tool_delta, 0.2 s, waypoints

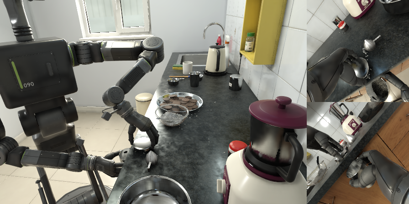R -138 556 655, 84 9 54, 54 0 -84, 68, tips 15 6 124, 21 88 125, 4 89 125, -12 89 121, -28 89 109. L -73 481 642, 1 100 1, -96 0 27, 72, tips 14 -2 124, 22 -89 125, 4 -89 125, -13 -82 121, -28 -84 109. Camera 1410, -3 42 91, 100 6 0

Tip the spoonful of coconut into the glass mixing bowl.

R500500500500500500485t500522498i500489500m500494499r500497500l500500500 L499484495500500500485t502469498i499518499m500509499r500503499
